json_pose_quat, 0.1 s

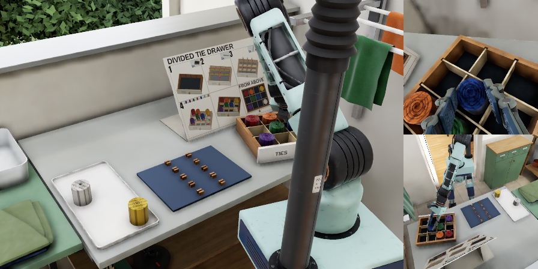R 599 -266 83, 46 -51 -73, -74 -67 1, 45. Base. Camera -555 484 816, 81 -29 -51, -33 -94 1
{"arm": {"position": [0.599, -0.266, 0.083], "rotation": [0.153, 0.851, -0.373, 0.335], "gripper": 0.045}, "base": [0.000, 0.000, 0.000]}

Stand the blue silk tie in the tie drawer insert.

{"arm": {"position": [0.600, -0.266, 0.077], "rotation": [0.152, 0.852, -0.373, 0.335], "gripper": 0.043}}
